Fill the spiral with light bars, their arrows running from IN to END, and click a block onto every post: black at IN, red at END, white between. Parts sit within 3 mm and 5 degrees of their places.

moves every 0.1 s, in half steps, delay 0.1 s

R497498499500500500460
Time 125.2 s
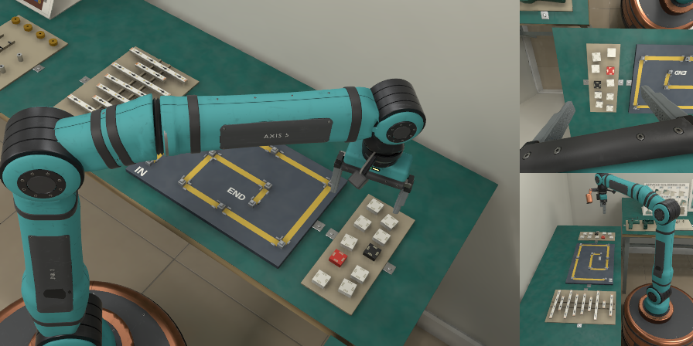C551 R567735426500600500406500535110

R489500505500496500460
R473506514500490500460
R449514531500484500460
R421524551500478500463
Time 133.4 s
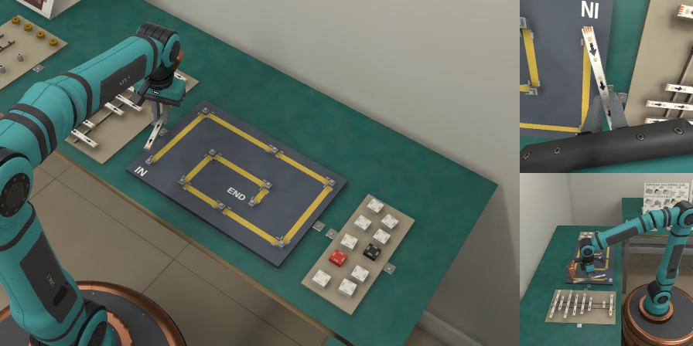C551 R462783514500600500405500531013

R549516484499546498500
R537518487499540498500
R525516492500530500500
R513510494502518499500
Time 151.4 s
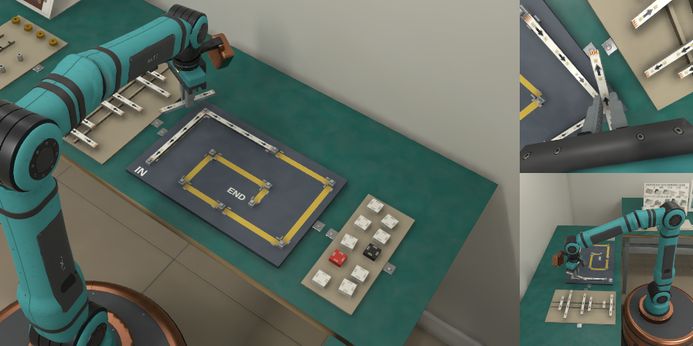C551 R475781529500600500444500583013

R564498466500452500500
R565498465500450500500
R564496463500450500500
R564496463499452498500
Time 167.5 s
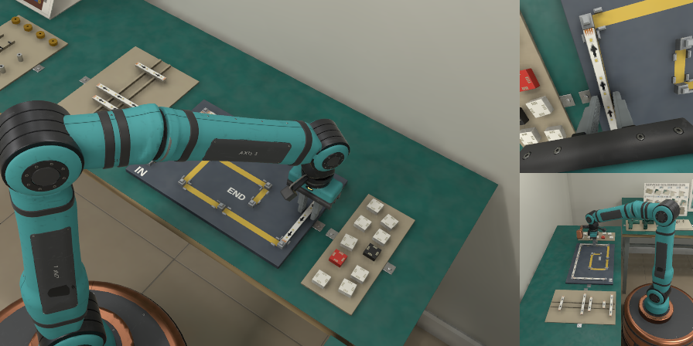C551 R548791458500600499417500556023

R458464528502520499500
R430472547500530500500
R406476562500536500500
R394478572500540500500
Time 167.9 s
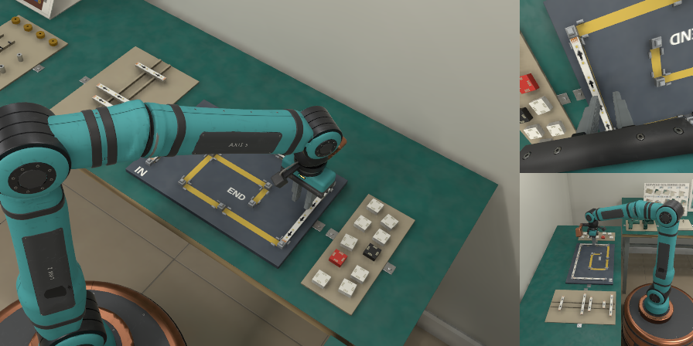C551 R542786462500600500423500564023

R389482575500540500500
R387484576500540500500
R385488577503540501500
R385488577503540501500
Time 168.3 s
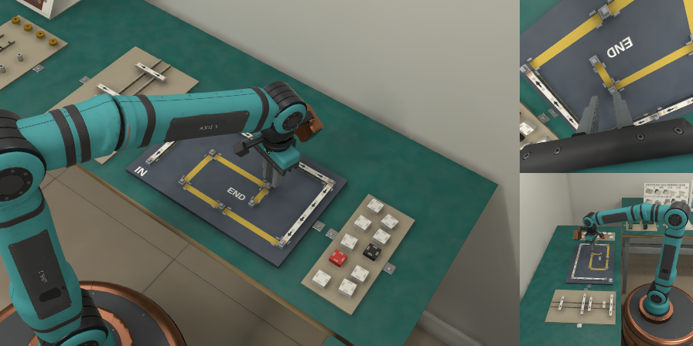C551 R522783476500600499443501582023

R385490577503540501500
R385492577501540502500
R385494577501540502500
R387496576501540502500
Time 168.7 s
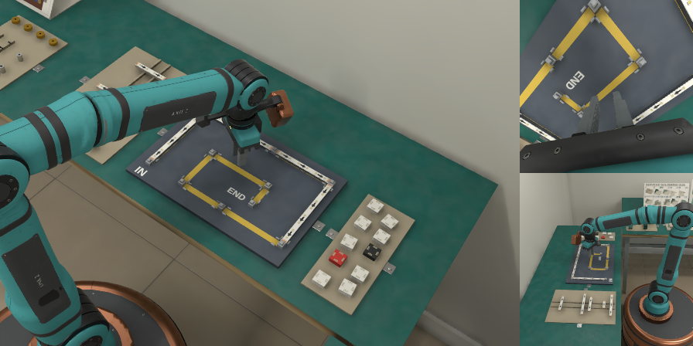C551 R505781488501600500461500592023

R387496576501538502500
R388498578501538502500
R388500578501540502500
R386502579501540502500
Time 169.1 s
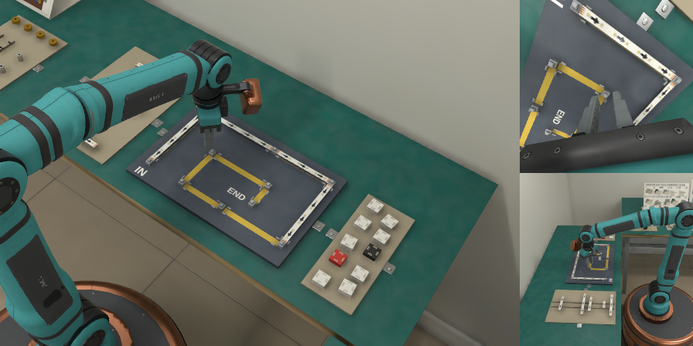C551 R483781503500600499487501599023

R385502577503540501500
R386504579503540501500
R388504578501540502500
R388506578501540502500
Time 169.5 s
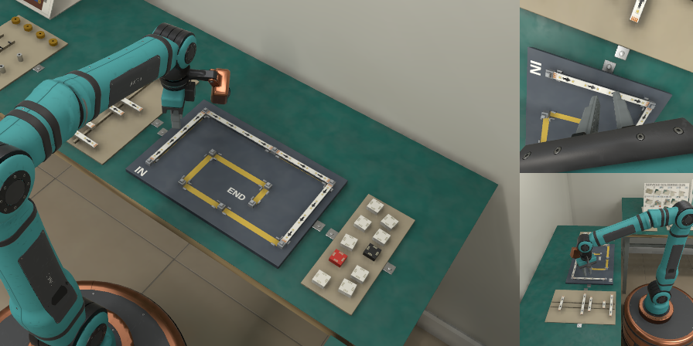C551 R467782515501600500508500600023

R388508578501540502500
R385510577501540502500
R389512575501538502500
R396514571501538502500
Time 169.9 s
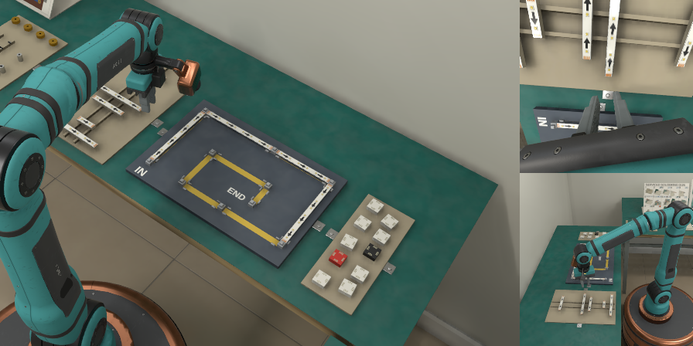C551 R445783530501600500534500594023

R409516562501536502500
R433516548501532502500
R456512532501522502500
R479508515501512502500
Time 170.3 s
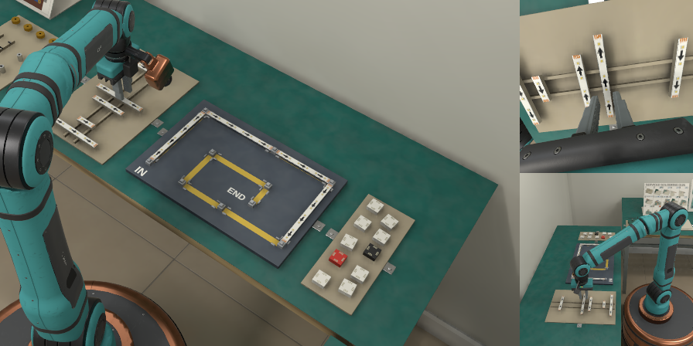C551 R431786540501600500553500585023

hold
hold
hold
R501512497
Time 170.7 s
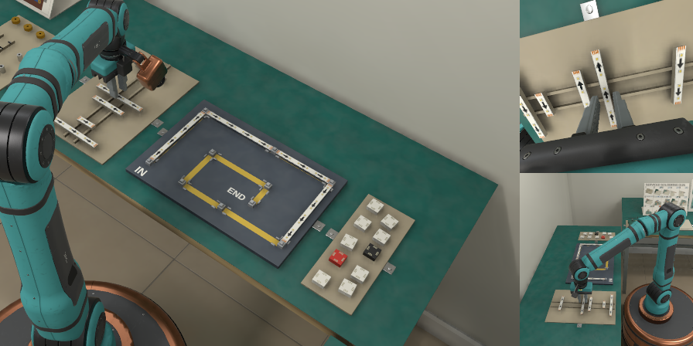C551 R429787541500600500556500583023

R501526497
R499530498
R499524498
R499512498
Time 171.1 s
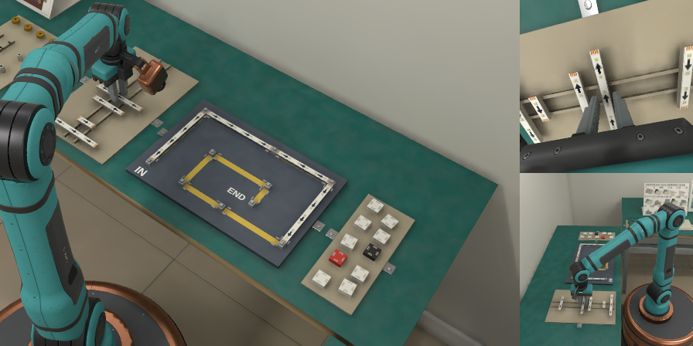C551 R429792541500600500555500583023

hold
hold
R501498497500500500477
hold
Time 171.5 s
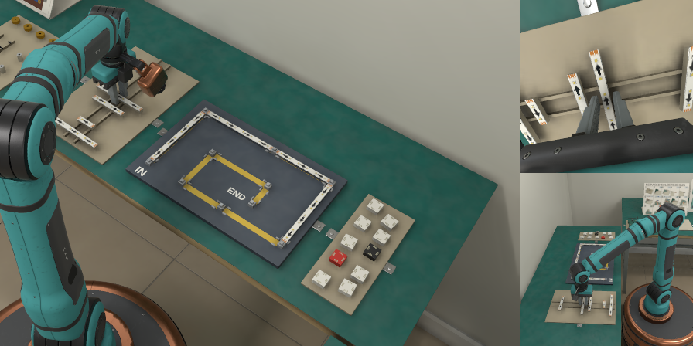C551 R429792541500600500555500583019

hold
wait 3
R499478498
R502462496
R512454486
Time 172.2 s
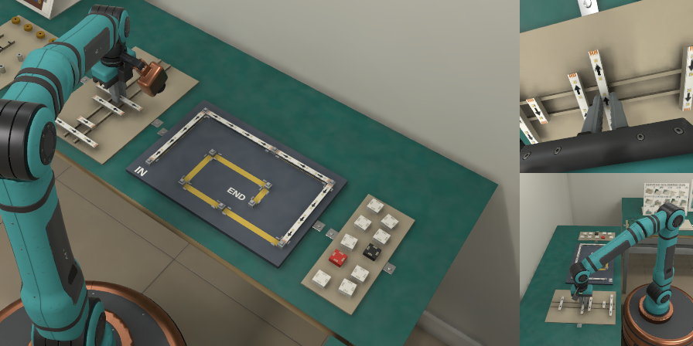C551 R429790541500600500555500583013

R528462469
R552470443
R575476419
R591478403
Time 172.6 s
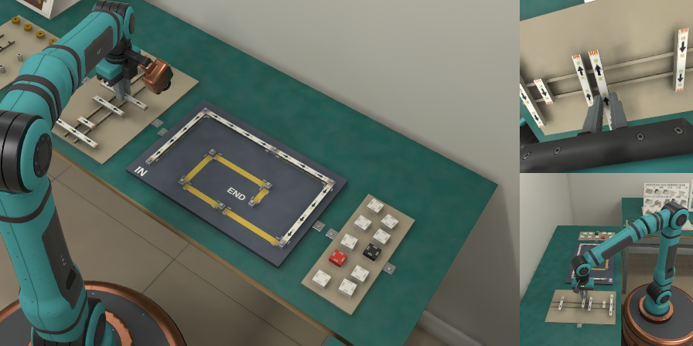C551 R434785535500600500555500583013

R595482395
R597484394499502498500
R597488394
R597490394
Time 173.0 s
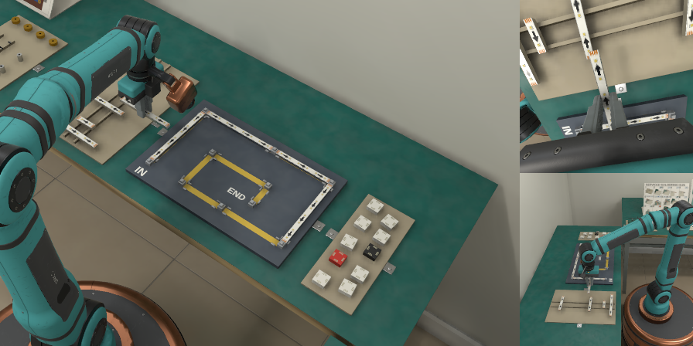C551 R453782516499600500556500583013

R597492394
R599492393
R599496393
R599498393
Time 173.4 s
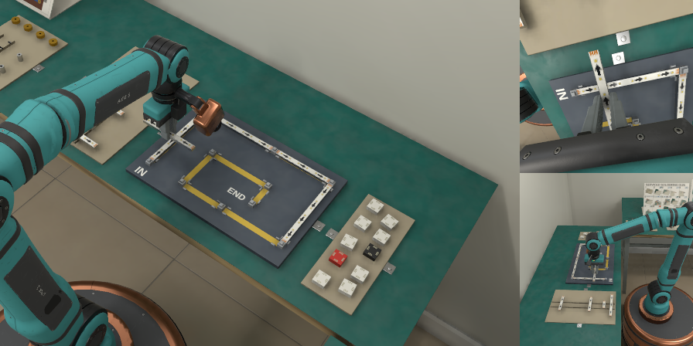C551 R469781498499600501556500583013

R596500392
R596502392
R596502392
R599506393
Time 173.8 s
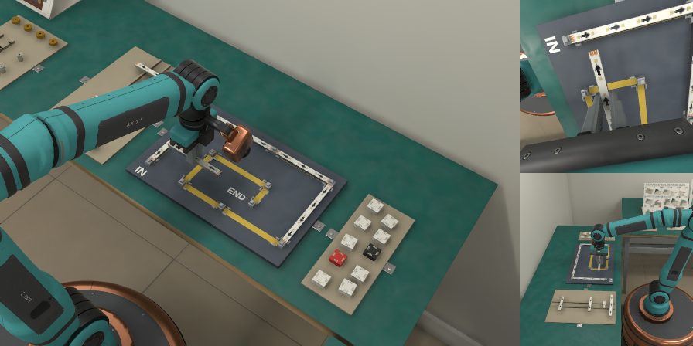C551 R486782480499600501556500583013

R599508393
R599512393
R597514394
R592516397
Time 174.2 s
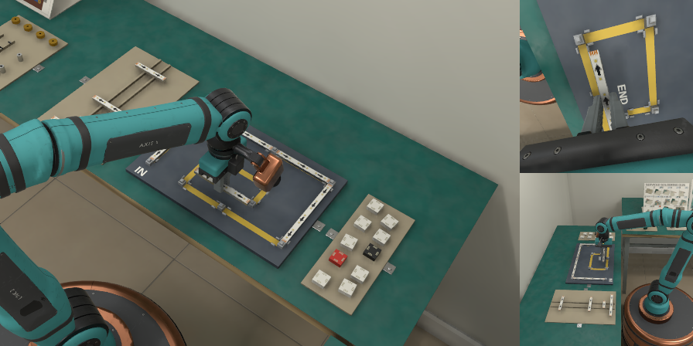C551 R500783464499600501556500583013

R584518407
R564520428
R544518450
R524512474
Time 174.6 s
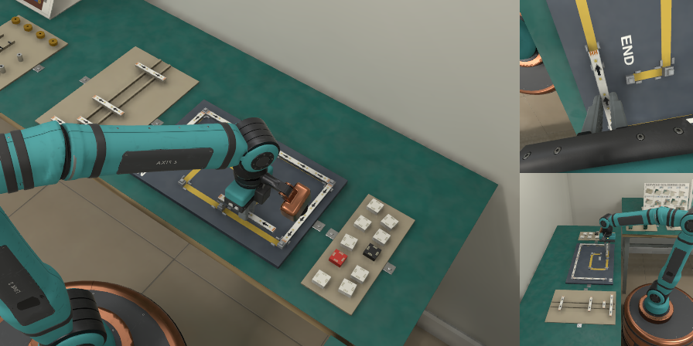C551 R514786449499600501556500583013

hold
R502500496
hold
hold
hold
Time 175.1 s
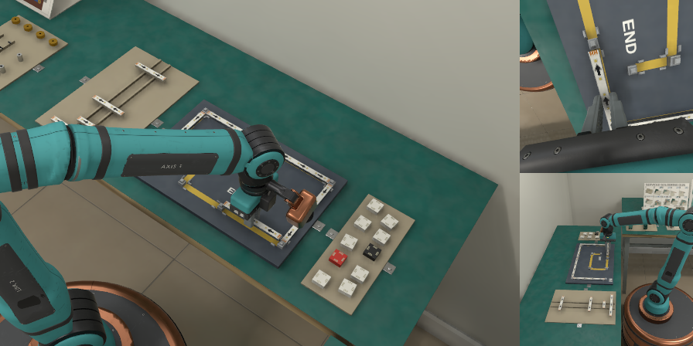C551 R516788447500600500556500583013

hold
R497498499
R496498500
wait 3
R500508500
R500516500
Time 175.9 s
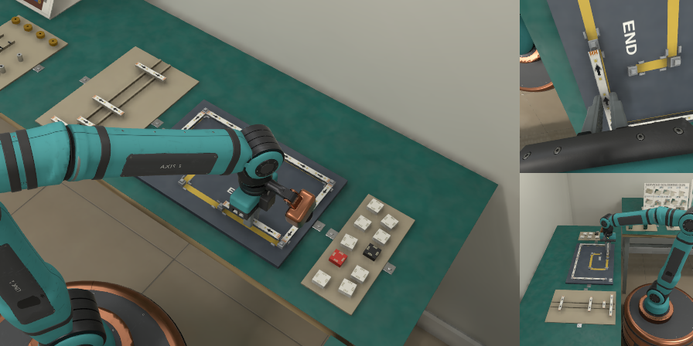C551 R516788447500600500556500583013

R500522500
R499520498
R499516498
R499514498
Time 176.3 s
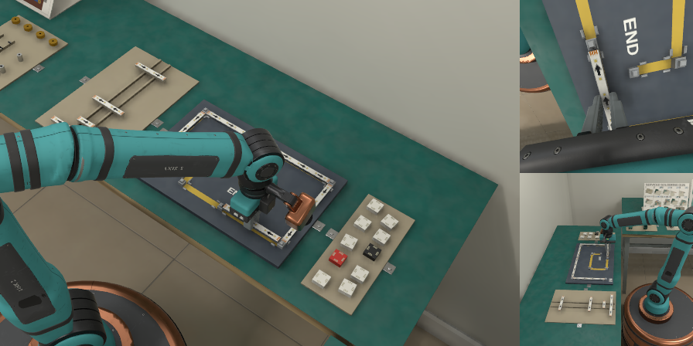C551 R516791447500600500556500583013

hold
hold
hold
hold
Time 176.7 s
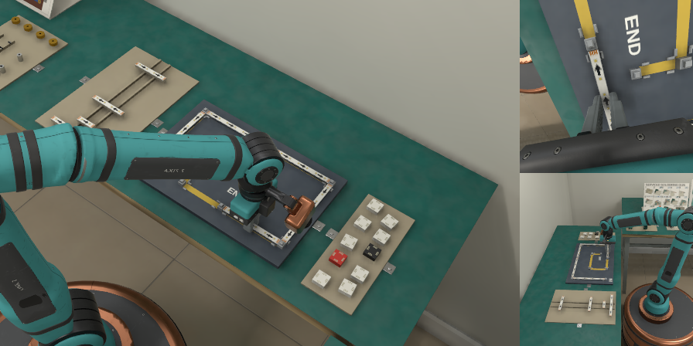C551 R516793447500600500556500583013

R497500499500500500510
hold
hold
R499498498
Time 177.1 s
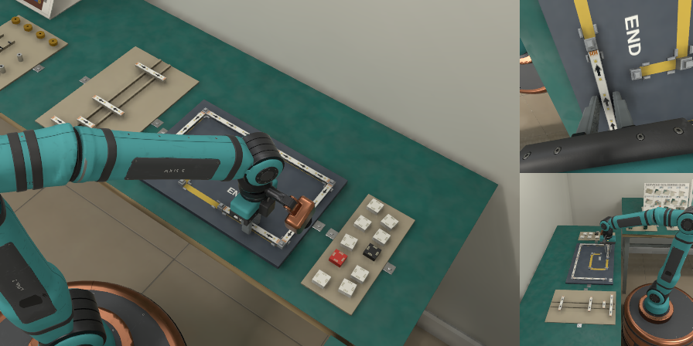C551 R516793447499600500556500583023

R499486498
R499468498
R491456505
R480458517
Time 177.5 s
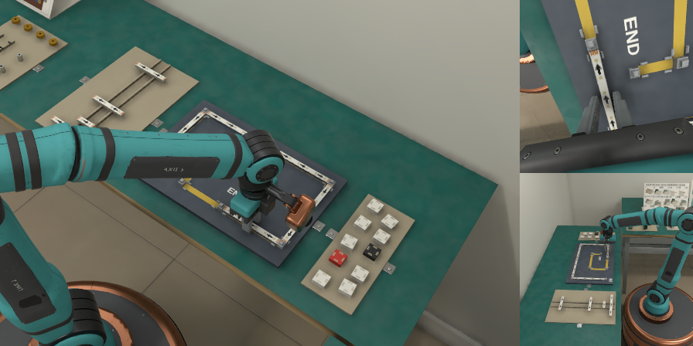C551 R515790448500600500556500583023

R456466539
R430472562
R411474580
R398478590
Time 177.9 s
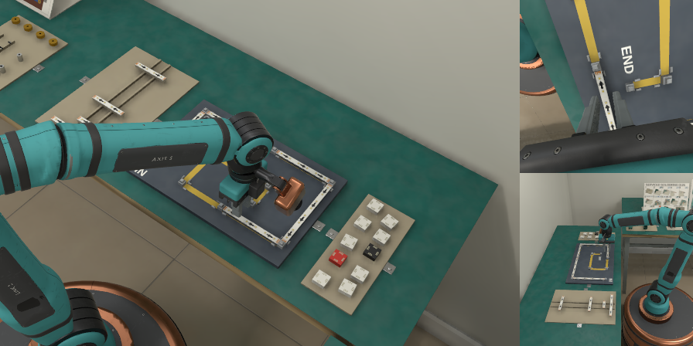C551 R506784457500600500556500583023

R396482594
R394486595
R394488595
R394490595503502501500
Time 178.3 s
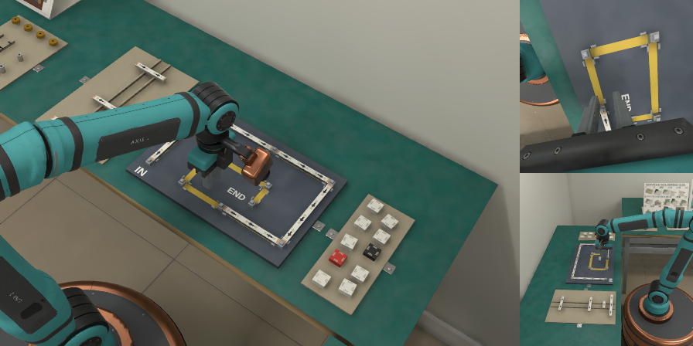C551 R488782473500600499556500583023

R394492595
R396494594
R396496594501500502500
R394500595
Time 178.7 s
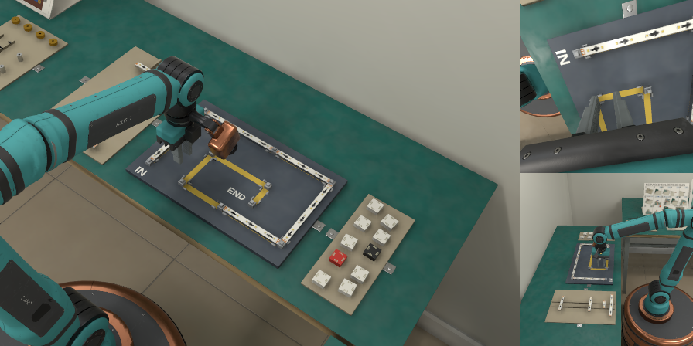C551 R471781489501600500557500582023

R394502595
R394504595
R394504595
R394506595
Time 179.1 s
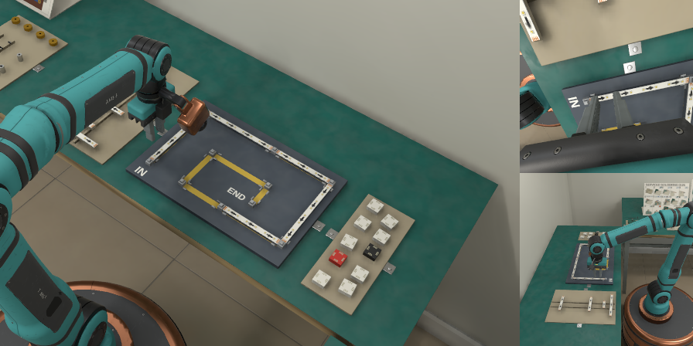C551 R455781504501600499557500582023

R394508595
R394512595
R399514592
R403516587
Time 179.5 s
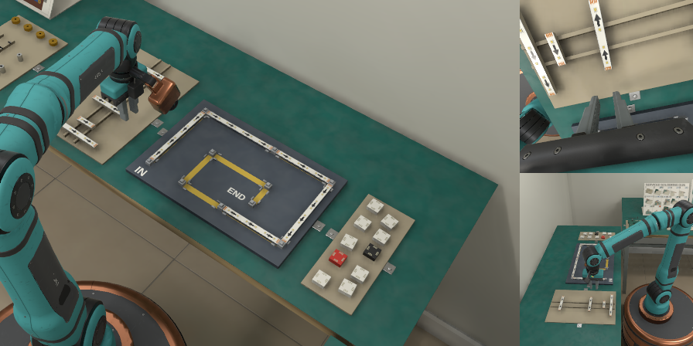C551 R435784522501600499557500582023

R420516572
R441518553501502502500
R464514534
hold
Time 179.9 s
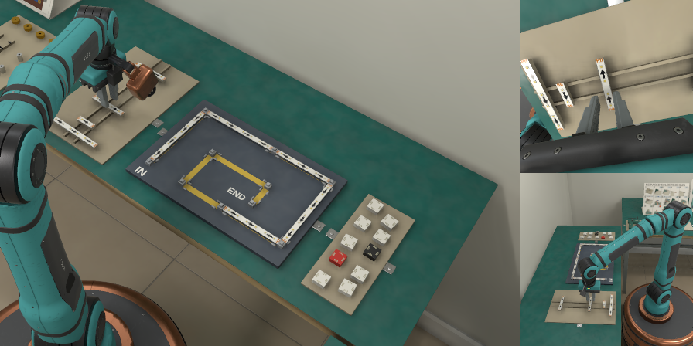C551 R424787533501600499557500582023

hold
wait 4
R501498497
hold
hold
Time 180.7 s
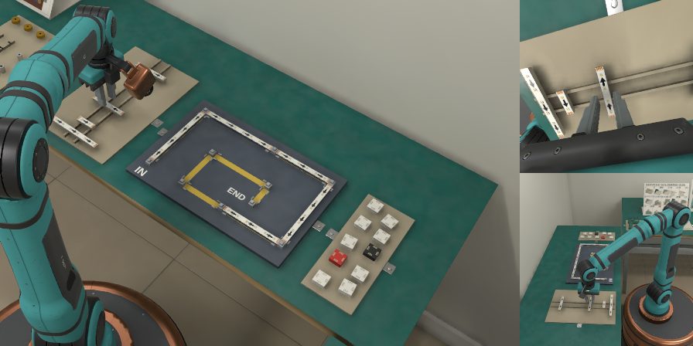C551 R423787534500600500558500582023

R501512497
R501526497
R501530497
R502524499
R502512499
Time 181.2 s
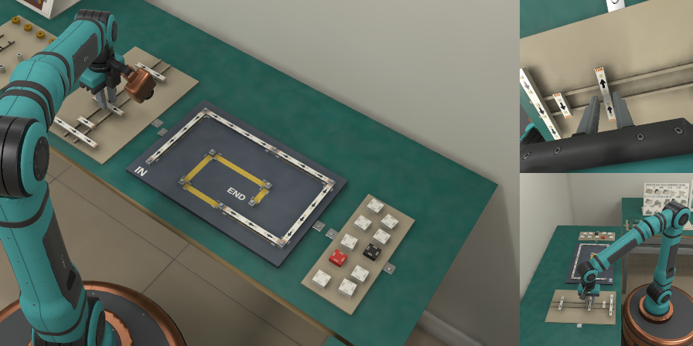C551 R423791533500600500558500582023

hold
R499500498
R499498498500500500477
hold
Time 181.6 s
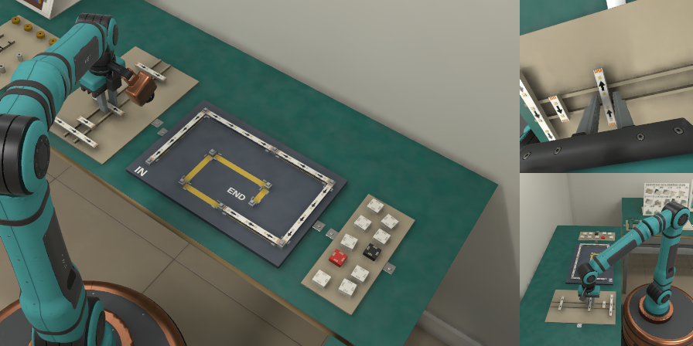C551 R423793534500600500558500582019

hold
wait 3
R501478497
R502460496
R512454486
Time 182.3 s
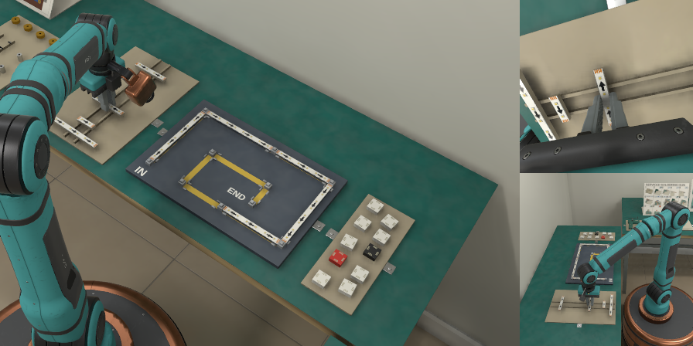C551 R423792534500600499558500582013

R526462473
R549470449
R568472428
R581476413500498500500
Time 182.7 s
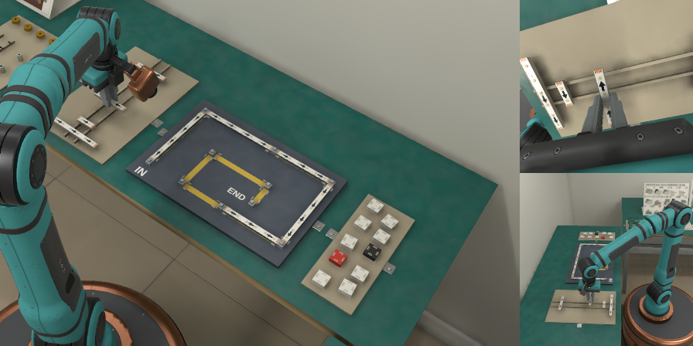C551 R428785528500600500557500582013

R586480407
R588486406
R589488408
R588490406
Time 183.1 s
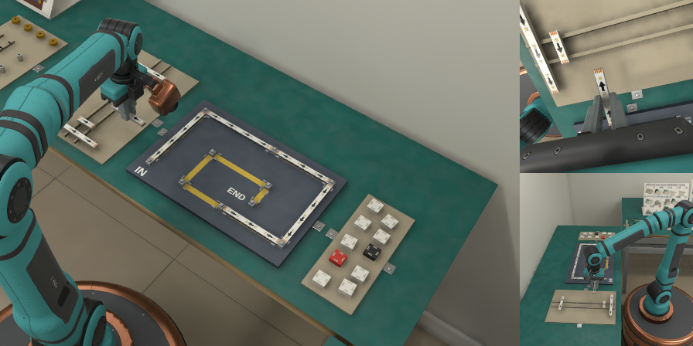C551 R441782515499600500557500582013

R588494406
R588498406
R588500406
R589502408
